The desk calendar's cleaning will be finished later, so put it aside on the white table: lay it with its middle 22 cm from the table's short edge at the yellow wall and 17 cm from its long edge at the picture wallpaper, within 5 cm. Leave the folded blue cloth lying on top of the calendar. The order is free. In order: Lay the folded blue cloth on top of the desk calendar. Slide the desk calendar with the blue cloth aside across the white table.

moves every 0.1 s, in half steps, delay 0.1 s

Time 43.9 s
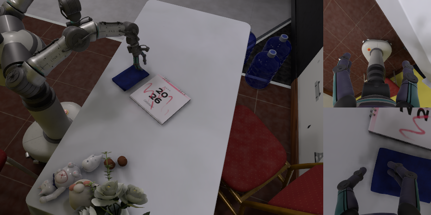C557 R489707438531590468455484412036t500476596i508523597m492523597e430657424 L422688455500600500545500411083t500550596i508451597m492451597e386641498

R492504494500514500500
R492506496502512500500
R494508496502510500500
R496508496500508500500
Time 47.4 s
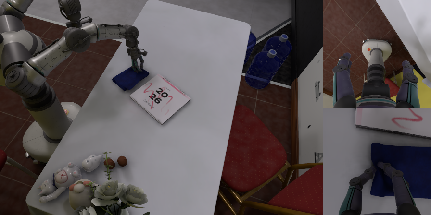C557 R487710437527590465445484418005t500494598i508506599m492515598e430659424 L422688455500600500545500411083t500550596i508451597m492451597e386641498

Rm500492499
Rt500512494i500488494m500491497
Rt500524485i500478488m500482492
Rt500532474i500471481m500474486
Rt500532471i500470478m500474485
hold
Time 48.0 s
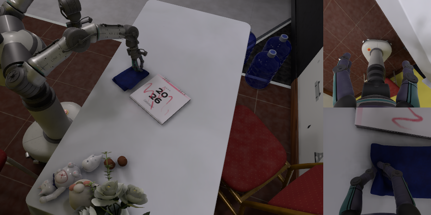C557 R488710437527590465445485418000t500496597i508505599m492510596e430659424 L422688455500600500545500411083t500550596i508451597m492451597e386641498

Rm500477487
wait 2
R500494500
R500482500
R500466500
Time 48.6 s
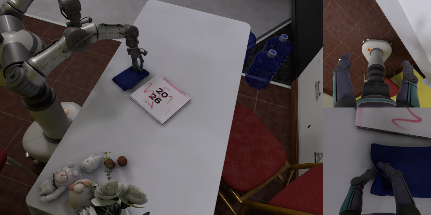C557 R488708437527590465445485418000t500496597i508505599m492509596e429658424 L422688455500600500545500411083t500550596i508451597m492451597e386641498

R498452500
R498438500500496502500
R500426498502490502500
R504418490502482502500
